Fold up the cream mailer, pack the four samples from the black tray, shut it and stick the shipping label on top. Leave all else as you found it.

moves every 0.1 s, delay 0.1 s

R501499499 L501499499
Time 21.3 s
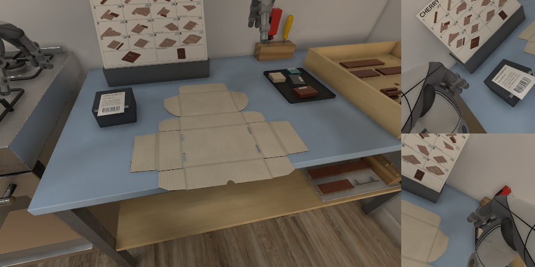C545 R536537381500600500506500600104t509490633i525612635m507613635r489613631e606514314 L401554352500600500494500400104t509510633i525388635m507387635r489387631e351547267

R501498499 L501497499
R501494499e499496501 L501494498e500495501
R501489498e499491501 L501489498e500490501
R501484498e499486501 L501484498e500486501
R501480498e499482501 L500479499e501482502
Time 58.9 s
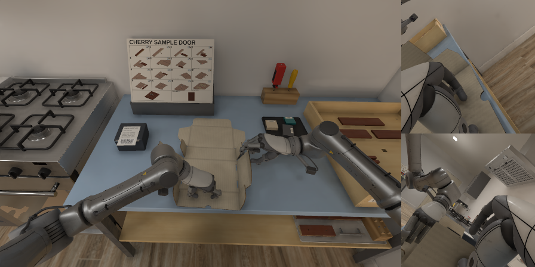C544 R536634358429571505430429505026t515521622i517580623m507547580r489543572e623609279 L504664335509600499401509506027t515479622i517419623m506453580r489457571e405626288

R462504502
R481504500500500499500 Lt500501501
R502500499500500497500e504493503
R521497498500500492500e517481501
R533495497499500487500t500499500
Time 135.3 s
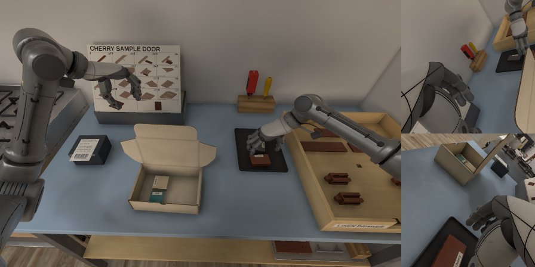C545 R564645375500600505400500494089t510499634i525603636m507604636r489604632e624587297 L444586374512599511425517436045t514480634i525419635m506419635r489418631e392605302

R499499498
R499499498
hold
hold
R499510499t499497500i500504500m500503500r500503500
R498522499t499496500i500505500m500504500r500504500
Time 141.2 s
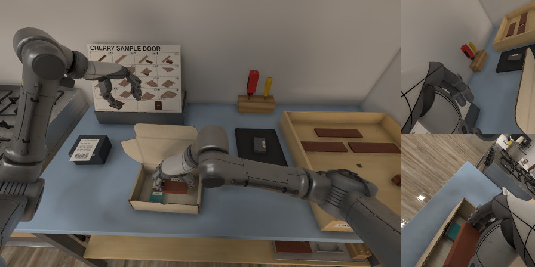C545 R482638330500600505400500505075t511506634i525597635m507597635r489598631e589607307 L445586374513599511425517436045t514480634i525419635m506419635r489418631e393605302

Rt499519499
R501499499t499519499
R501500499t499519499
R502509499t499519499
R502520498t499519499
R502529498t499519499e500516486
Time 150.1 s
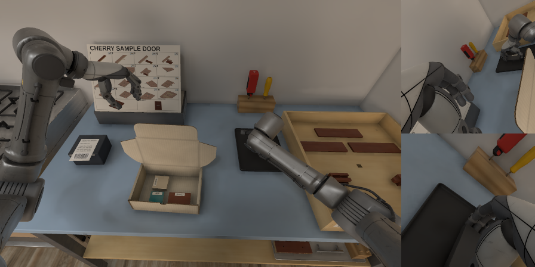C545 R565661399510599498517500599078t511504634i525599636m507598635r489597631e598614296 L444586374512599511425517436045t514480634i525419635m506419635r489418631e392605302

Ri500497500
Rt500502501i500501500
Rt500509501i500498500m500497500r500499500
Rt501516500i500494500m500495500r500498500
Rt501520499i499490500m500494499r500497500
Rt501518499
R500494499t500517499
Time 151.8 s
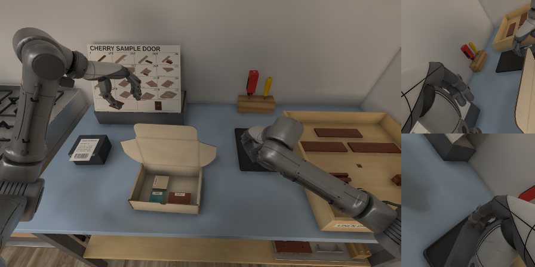C545 R548640367510599505462499593075t511506634i525598635m507598635r489598631e616612284 L444585374513599511425517436045t514480634i525419635m506419635r489418631e392605302

R471490443498473500500t500518500
R468491448498472500500t500518499
R463492456499472501500t500518499
R455494470499472501500t499518499
R447497485499472500500t499517499
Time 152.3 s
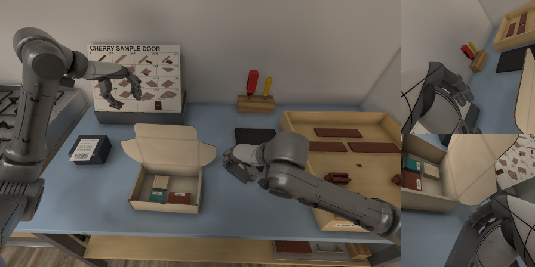C544 R531636341507599509423499563075t511506634i525598635m507598635r489598631e623609281 L444585374512599511425517436045t514480634i525419635m506419635r489418631e392605303

R441499497499472500500t499517499
R438499503499473501500t499518499
R437500506499475501500t499518499i500491501
R438502509500478501500t499518499
R445503510500483501500t499518499
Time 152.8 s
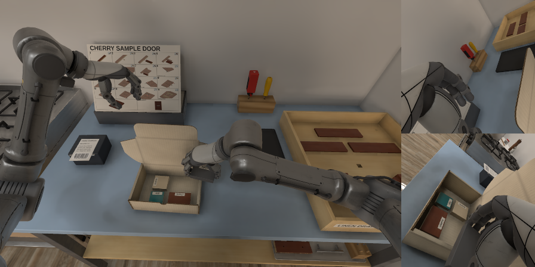C545 R500636341503599510402501520075t511506634i525598636m507598635r489598631e606605300 L445585374512599511425517436045t514480634i525419635m506419635r489418631e392605302

R457503509500488501500t499517499
R474502506501493501500t499517499
R489500502t499517499
Rt499518499
R501499499500500501500t499518499
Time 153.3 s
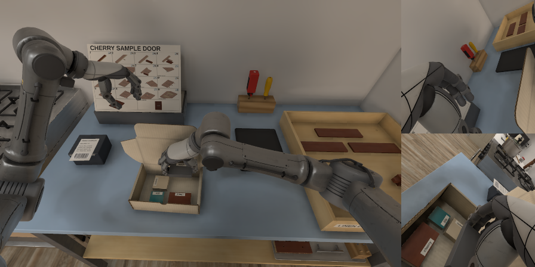C545 R484637344501599511400500505075t511506634i525598636m507598635r489598631e590602310 L445585374512599511425517436045t514480634i525419635m506419635r489418631e393605302

Rt499518499
R500500499t499518499
Rt499518499
Rt499518499
Rt499518499
Rt498517499
Rt498517499
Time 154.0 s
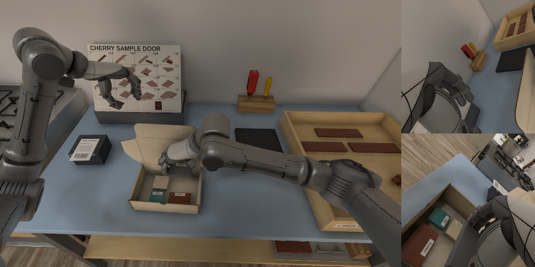C545 R484638344500599510400500505075t511506634i525598636m507598635r489598631e590602310 L445585374512599511425517436045t514480634i525419635m506419635r489418631e392605302

Rt498518499
Rt498518499
R500501498t498518499
R500510498t498518499
R501521499t498518499
R501530499t498518499
R501534499t498517499
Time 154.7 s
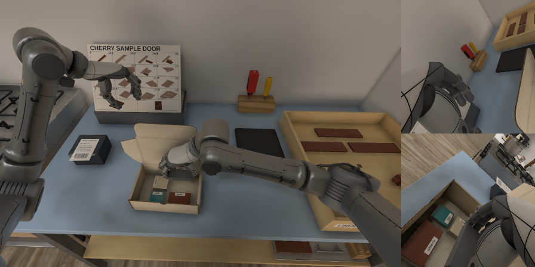C545 R484646344500599510400500505075t511506634i525598636m507598635r489598631e589606308 L445585374512599511425517436045t514480634i525419635m506419635r489418631e392605302

R501536499t498517499
R501535499t498518499
R501525499t498518499
R501513498t498518499
R501505499t498518499
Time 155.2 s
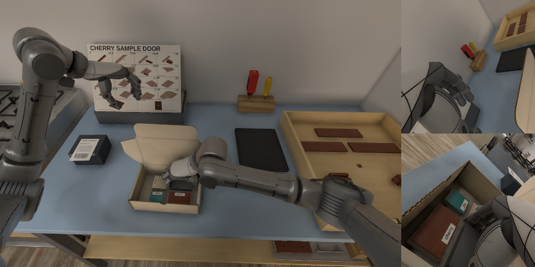C545 R484660344500599510400500505075t511506634i525597636m507597635r489597631e588612303 L445585374512599511425517436045t514480634i525419635m506419635r489418631e392605302

Rt498518499r501497500
Rt498518499
Rt498518499
Rt498514499i499494500m500497500 Lt500498500i500502500m500501500r500502500
R500500499t499505500i500498500m500499500r500499500 L501496499t501495500i500505500m500504500r500505500
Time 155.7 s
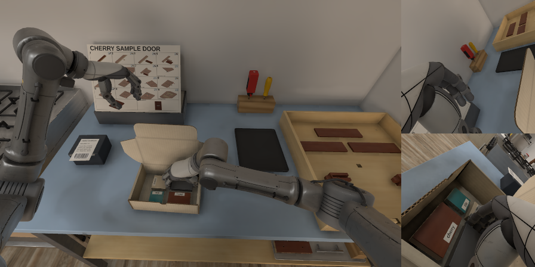C544 R484661345499599511400499505075t511506634i525597636m507597635r489597631e588612303 L444585374512599511425517436045t514480634i525419635m506419635r489418631e392605302

R500498499t500499500i500501500m500501500r500501500 L501493499m500504500r500505500
R500496499 L500490499t501496500i500505500m500504500r500505500e496491504
R500493499i500501500m500502500r500502500 L500488498t501496500m500504500e492488503
R500486498t500500501i500501500 L501487498t500492499i500505499m500502500r500502500e491486503
R500478498t500498500i500504500m500503500r500504500 L502487498t500501500i500501500e491486503
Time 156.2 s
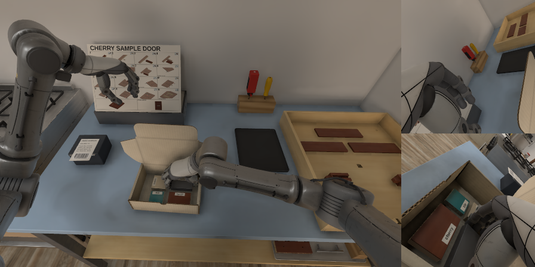C545 R484659344500599510400500505079t511503634i525599636m507599635r489599631e588612303 L444581374512599511425517436032t515473634i525426635m506425635r489425631e391602303

R497468498t499494500i500506500m500505500r500506500 L502487498t500498500i500502500m500501500
R492461497 L501488499t501489497i499507499m500504499
R490453496499501500500r499503500 L500490499t500500501i500499500m500501500
R494449493498504500500i500500499 L500493499t499503501
R508451488496511501500 L501495498
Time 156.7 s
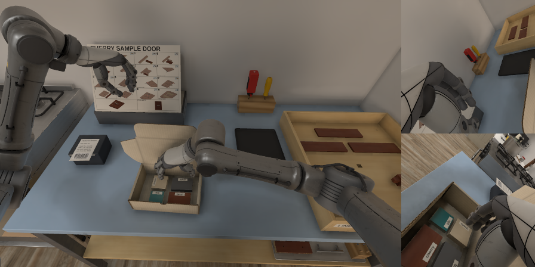C545 R480637343500600509400500508090t510498634i525604636m507604635r489605631e587603310 L444576374512599511425517436026t515469634i524428635m506427635r489425631e388596305

R522459483493517502500
R526471485493516501500
R520481489495512500500
R510490494497507500500
hold
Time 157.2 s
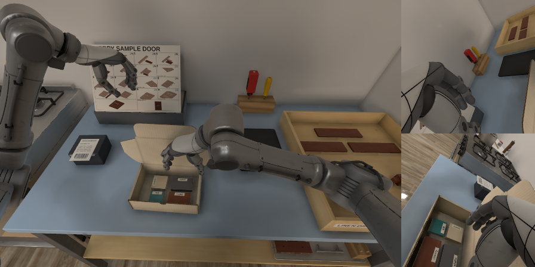C545 R489623337500600501405499531090t510498634i525604635m507604635r488605631e593601309 L444575374512599511425517436030t515472635i525426635m506426635r489425631e387595306

R501500499
hold
hold
hold
L502499499
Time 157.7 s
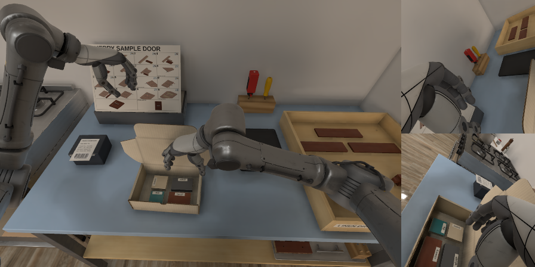C545 R489623336500600500405500531090t510498634i525604635m507604635r488605631e594601309 L445575374512599511425517436030t515472635i525426635m506426635r489425631e388595305

R502499500 L503498499
hold
hold
L501499498
hold
B499502500
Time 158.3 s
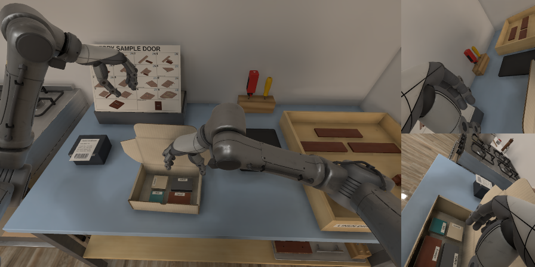C545 R490623337500600500405500531090t510498634i525604635m507604635r488605631e594601309 L445575374512599511425517436030t515472635i525426635m506426635r489425631e388595306

B494510500
R500499498 B486523501
B478535501
B472544502
B470549502
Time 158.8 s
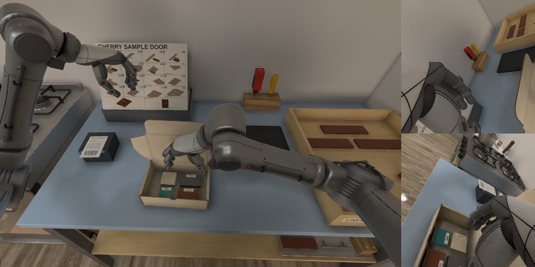C545 R489623336499600500405500531090t510498634i525604635m507604635r488605631e593601308 L444575373512599511425517436030t515472635i525426635m506426635r489425631e387595305

B470549502
B472544502
B478535502
B485524501
B493511500
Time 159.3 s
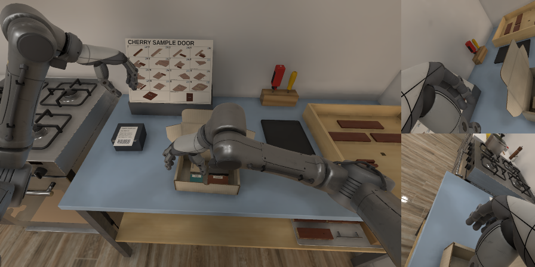C544 R491623337500600500405500531090t510498634i525604635m507604635r488605631e596601310 L446575374513599511425517436030t515472635i525426635m506426635r489425631e390595307

hold
hold
R511499502502504502500t500502500i500495500m500497500r500496500 L512506493498495502500 B500500500
R519497503504508503500t501504500i500493500m500495500r500495500 L520514484497490503500
R530496505506511505500i500493500r500494500 L532520478495485504500e502502500
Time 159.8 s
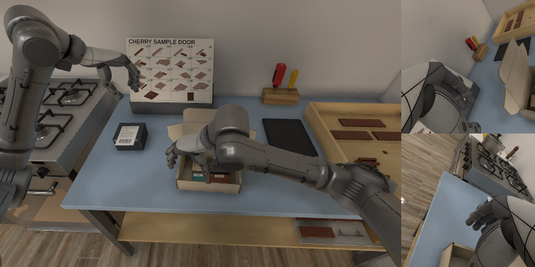C545 R492623337498600502406498535087t510499634i525601635m507602635r488603631e596602307 L448577372510599510428514432030t515472635i525426635m506426635r489425631e388596305

R539496509508514506500t501504500m500495500r500495500 L542524476493482505500e505498506
R543497511508515507500t501504500 L549524480493481505500e509490514
R543498511508515507500t501504500 L553520486494481505500e513479523
R542498512508515507500t500504500i499497500 L554511496496481503500e521469532
R541498511508515506500t500501500i500499500 L555503505498482501500e532470536
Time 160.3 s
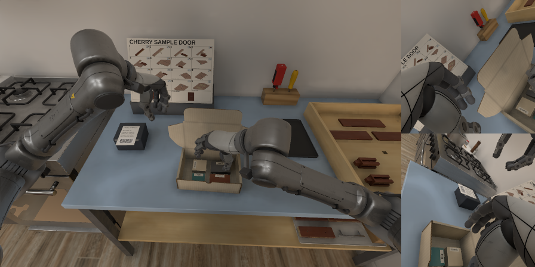C545 R512621344488598517419481556075t511505634i525596635m507597635r489597631e612609292 L471589363500600501454500411030t515472635i525426635m506426635r489425631e392592311

R541498510508515506500t500501500 L556497511500484500500e538466537
R540497510508515506500 L556495513500485499500e539460534
R540497510508515507500 L555494514501484499500e541456531
R540498511508515507500 L552494514501485499500e547461526
R540498511508516506500 L542495511500488499500e540471518
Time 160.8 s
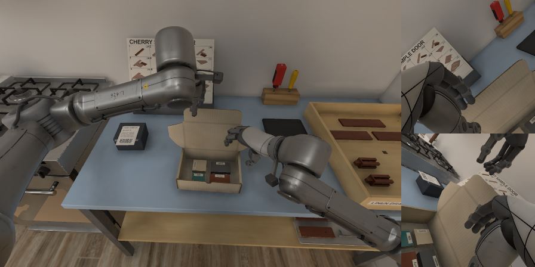C545 R533620351483592534441463571073t511506634i525595635m507596635r489597631e622616271 L500588370499600500483500401030t515472635i525426635m506426635r489425631e412572330

R539498511508516506500 L529496507500492499500e528478511
R538498511508516506500 L514497503500496499500e516486506
R537497511508515506500
R537497511508515506500
R536498511508515507500
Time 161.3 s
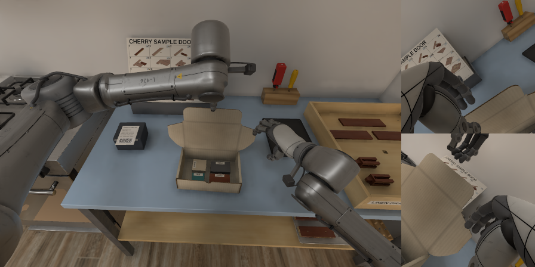C545 R555618359484584551468447578073t511506634i525595635m507596635r489597631e622623253 L511587373499600499494499400030t515472635i525426635m506426635r489425631e424561336

R529499509506512505500
R520499506504509503500
R510499503503505501500
L499499499
hold
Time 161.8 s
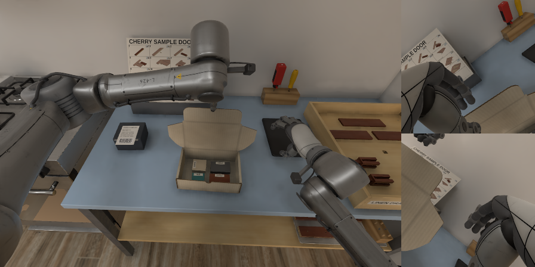C545 R567617363487579560484438577073t511506634i525595635m507596635r489597631e616630243 L511587373500600499493499400030t515472635i525426635m506426635r489425631e424561336

L499499499
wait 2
R498499499 L498499499
R497499499 L496499500
R496498499
L498500499
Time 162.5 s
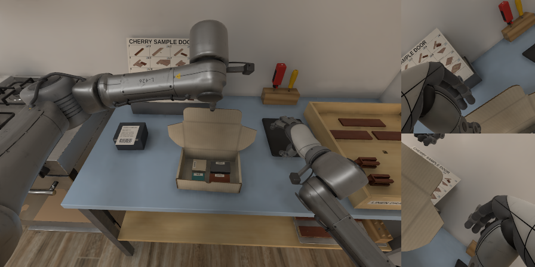C545 R566617363488579560484438577073t511506634i525595635m507596635r489597631e616631244 L510587374500600499493499400030t515472635i525426635m506426635r489425631e423561336

R499499499
hold
L499500500t500497499i500501500m500501500r500501500
L499507510t501494500i500504500m500504500r500505500
L500516521500501499500
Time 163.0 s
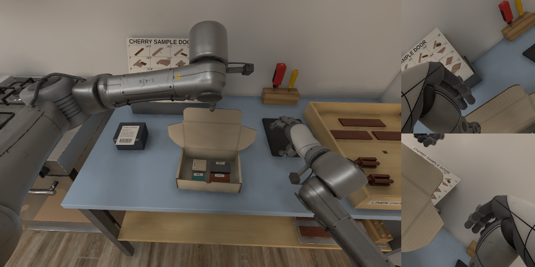C544 R566617363488579560484438577073t511506634i525595635m507596635r489597631e616631244 L510588375499600499493499400026t515470634i525428635m506427635r489427631e424562336

L500520518i500504500m500504500r500505500
L499519508501501500500t501496500i500504500m500504500r500505500
L499515500t501495500i500504500m500504500r500505500
L499509498i500505500m500504500r500505500
L499504498t501496500i500505500m500504500r500505500
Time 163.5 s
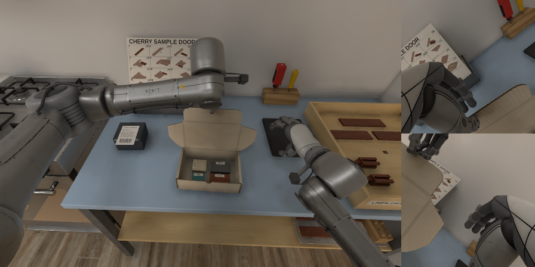C545 R566617363488579560484438577073t511506634i525595635m507596635r489597631e616631244 L511597380500600500492500400014t516463634i525433635m506433635r489434631e423566335

Lt501495500i500505500m500504500r500505500
L499501495505500499500i500505500m500504500r500505500
L498503490510500499500t501495500i500505500m500504500r500505500
L498504488513500499500t501495500i500505500m500504500r500505500
L498503488513500498500t500500499i500505500m500505500r500501500e493508496
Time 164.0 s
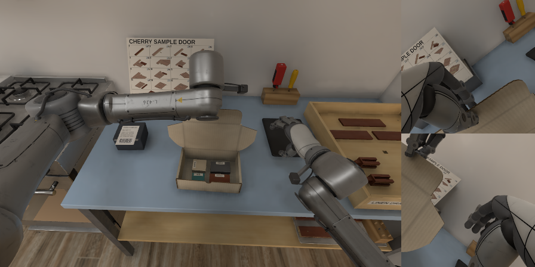C545 R566617363488579560484438577073t511506634i525595635m507596635r489597631e616631244 L510598378501600509492509401002t517458635i525441636m506439635r489441632e422569334

L498505488513500498500t500500499i500500499m500505500r500500499
L498505489513500499500t501494499i499503499m500500499r500502499
L498505489512500499500t502485496i499506498m500500499
L498504489511500499500t503477492i498511496m500503497r500503499
L498504488511500499500t503477490i497514494m500506497r500505498
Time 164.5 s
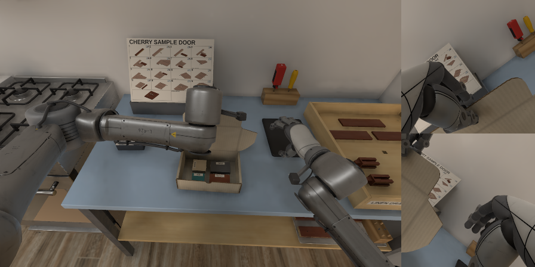C544 R566618363488579560484438577073t511506634i525595635m507596635r489597631e616631244 L510600373503594535492535407000t517456635i525442636m506441635r489441632e418576332

L498505488511500499500t502478491
L498507488512499499500t502479491
L498509488513499499500t502479491e500511496
L498512488514500499500t502479491r500506497
R499499501 L498515489515500499500t502479492
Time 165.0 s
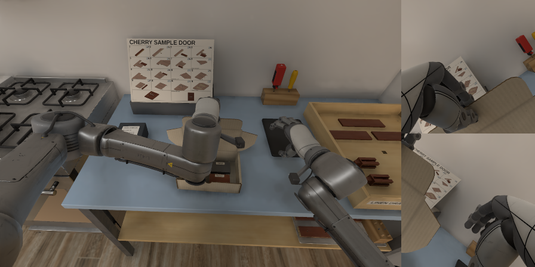C544 R566618363488579560484438577073t511506634i525595635m507596635r489597631e615631244 L510602368505583556493556417000t518455634i524441636m507441635r489440632e418582330

R498500507502501501500 L498518491515499499500t502480492m499507497
R497501515504502501500 L498522493515499499500t502479491m499506497r500504498
R495501524506502501500 L499525496515499499500t502480492i498515494e503517494
R494501530508503501500 L499526499514500499500t502481492
R494502532509503501500 L499525501514500499500t502481492m500508497r500504498e502522490
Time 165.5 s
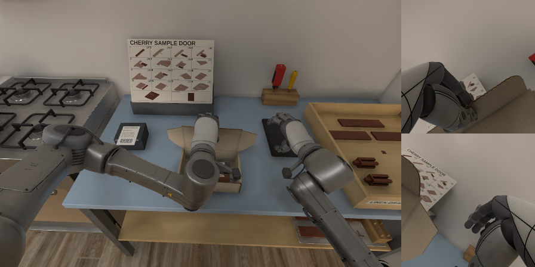C544 R565618371488574566487433573073t511506634i525595635m507596635r489597631e610634248 L510607365506565576495576435000t518453634i524439636m506439635r488439632e419588328

R494501530510503501500 L499522500515500499500t502479491e502529485
R495499523508502501500 L499521500515499499500t502479491i498515494r500501499e501531483
R496499515506502501500 L500521501514500499500t502479491i498516494r500502499e502528483
R499500509 L500517503508500500500t502479491e501518489
L500512503t502479491
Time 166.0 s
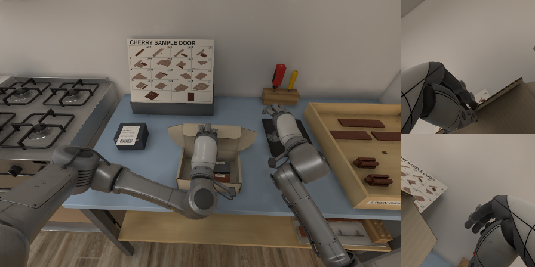C544 R563618384490564576492424564073t511506634i525595635m507596635r489597631e595640255 L510615365508539592497592461002t518455634i526438637m507436636r488439631e420602320

Lt502478491
Lt502478491
Lt502478491
Lt502478491
Lt502478491
R501500500 Lt502478491
Lt502478491
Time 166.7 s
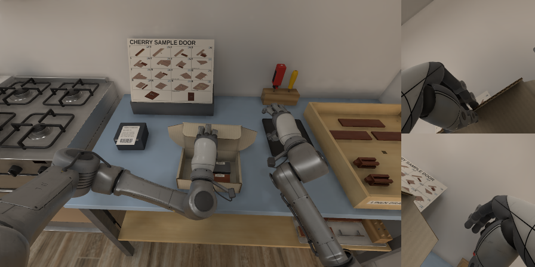C544 R563618384490564576492423564073t511506634i525595635m507596635r489597631e594640255 L510615365508538592498592462003t517456634i527438637m507436636r488439631e420603320

L500507502497500501500t502478491
Lt502478491
Lt502478491
R500499500 Lt502478491
Rm500499500r500499500 Lt501487496i498510497m500506498r500502499
L500506502t500499500i500501500m500501500r500501500
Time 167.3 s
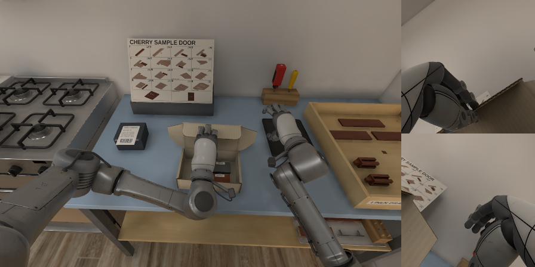C544 R563618384490564576492424564073t511506634i525595635m507596635r489597631e595640255 L509615365508538592498593462003t518456634i527438637m507436636r488439631e420603320

L500504501t500501500i500499500m500499500r500499500
L500500501
L500496496t500500499i500501499m500500499r500499500
L498491486498500500500i500500499m500499499r500499500e495508492
L489485479496501501500t499504500i499497499m500496500r500495500e484509488
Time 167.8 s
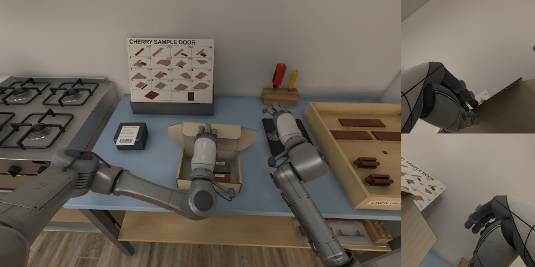C545 R563618384490565576492424564073t511506634i525595635m507596635r489596631e595640254 L509614363508540591497592460007t517458635i527435637m507434636r488437632e419604318

L472478477492503501500t499509500i499494498m500493500r500494499e464494491
R499499499 L457475480488505502500t498511500i499492498m500491500r501492499e448478493
L449476487487506502500t498512500i499490498m499491500r500488499e438467490
L448482497488506502500t498512500i499491500m499490500r500488500e434461484
L450492511491506502500t498511499i499492500m500490499r500488500e435454479
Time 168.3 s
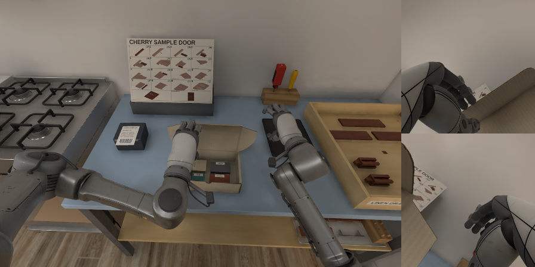C544 R563618384489564576492424564073t511506634i525595635m507596635r489596631e595640254 L494605354513555583492584446027t515469635i526426635m507424636r489427631e399597314

L451499522492505502500t498511499i499492500m500489499r500490501e439449475
L451503527493505501500t498511499i500491500m500489499r500489500e446448471
L453505530494505501500t498511500i500490500m500489500r500489500e456453470
L457508533495505501500t498511500i500490500m500489500r500489500e468463473
R498499499 L465512538m500494500r500494500e482479483
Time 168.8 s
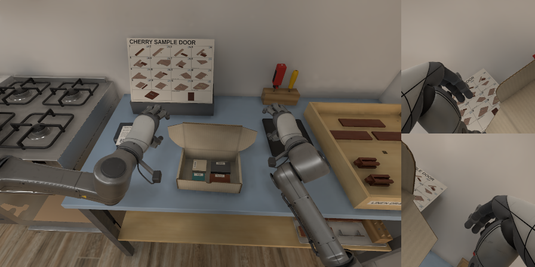C544 R563618384490564576492424564073t511506634i525595635m507596635r489596631e595640254 L468605365519567572483574435060t513486634i525412635m506408635r488409631e370571300

R494500501499500500500 L478519543500502500500m500498500r500498500e498497498
R491501502 L492524546503501499500m500501500r500501500e511513511
R489501503498500500500 L504525545504500499500t500501500m500502500
R488500503498500500500 L516520534m500503500
R488499502498500500500 L530510517500500500500m500502500
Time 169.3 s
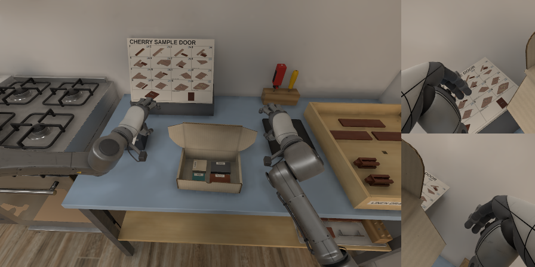C545 R559618385490566574492425566073t511506634i525595635m507596635r489596631e592640256 L459617389522566572481575436073t511493634i525405635m506403635r488404631e371573301

R488498500 L535502503498500500500e524511522
R487499500 L529499497
R488499498 L519498495
R490499494 L510499493
R493499491 L507499491
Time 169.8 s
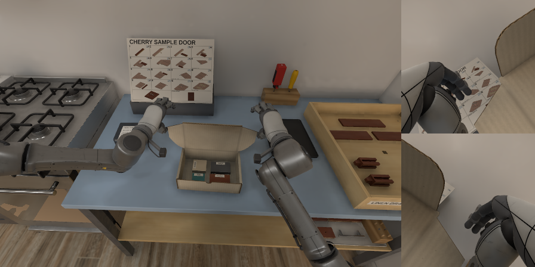C545 R552618386490567573492426567073t511506634i525595635m507596635r489596631e587641258 L471618392522568570481574435072t511494634i525405635m506404635r488404631e378576307

R494499491 L506499490
R494499492 L506498490
R494499493 L506499491
R494499492t500503500 L506499490t501496500
R493499490t501504500 L506499488e503504501
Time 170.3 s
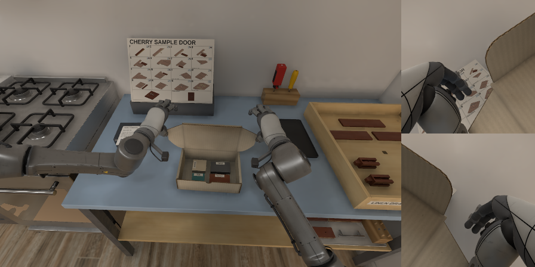C544 R550618382490567573490426567075t511504634i525595635m507596635r489596631e586642256 L473618388522568570480574435076t511497633i525405635m506404635r488404631e378577307

R493498489500500501500 L507499487500500499500t501495501e502501502
R492499489498498501500t501504500 L508498487498502500500
R490499490495496500500t501504501 L510498488496504501500t501496501
R488499490494495500500 L512499489495505501500
R487499491494494499500 L514499489494506502500
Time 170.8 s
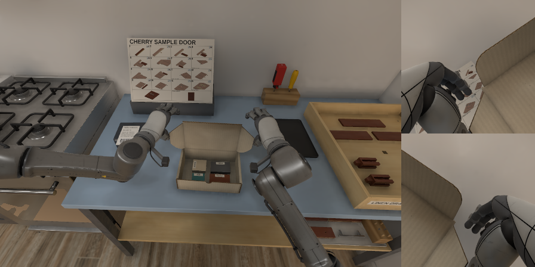C545 R545618376487571569487429569073t511507634i525595635m507596635r489596631e590641255 L476618381524570567476571434073t511494634i525405635m506404635r488404631e378576307

R485499492494494499500 L515498490494506502500
R485498494494494499500 L515498491494506502500
R484499496493493498500 L515499493494507503500
R485500498493493498500 L516499494494507503500e507486511
R487500499494494498500t500501500 L515500496494506503500
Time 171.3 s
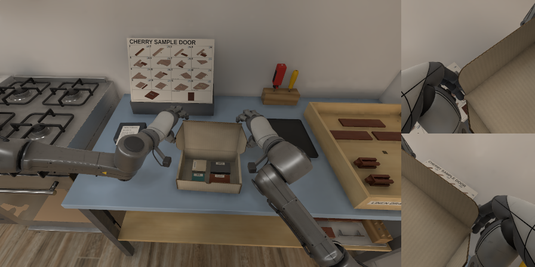C545 R537619373482579559476438575072t511507634i525595635m507596635r489596631e597636262 L484618377528578555465562430071t511493634i525405635m506405635r488404631e379570311

R489499499495496499500 L513499497495504502500
R490499499 L511499498498502501500
R492499496501499500500 L508499495501501500500
R495501490506500500500e497506487 L503501489506500500500
R497504483510500500500e494511474 L500503483509499499500
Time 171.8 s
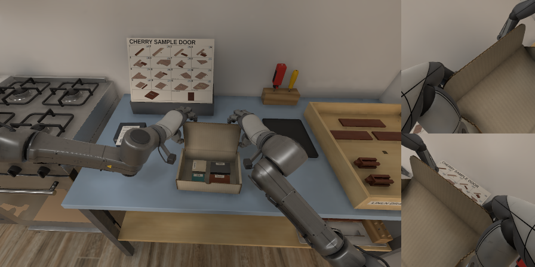C545 R532619372480581555471441576073t511507634i525595635m507596635r489596631e597636263 L490619375529581551459559430072t511493634i525405635m506404635r488404631e382570312

R498506480512500500500e489516464 L499506479512500499500t500499499
R498508479513500499500 L498509479513500499500
R498510480513500499500t500501499 L498511480513500498500
R498512481513500499500 L499512480513500498500i500500501
R499513481513500499500 L499513481513500499500e503524490
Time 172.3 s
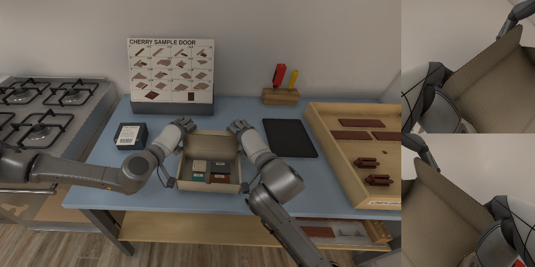C544 R531622364481569570470428563072t512507634i525595635m507596635r489596631e591642247 L489622367530569566460572443072t512492633i525405635m506405635r488404631e380581308

R499514482513500499500i500499501 L499514482513500499500t500500501e504521492
R499515484513500499500 L499515484512500499500i500502500
R499514487512500500500t500500501i499498501 L499515486511500499500t500501501
R500513489510500500500 L500513489510500499500i500503500
R500511492507500499500 L500511492508500499500
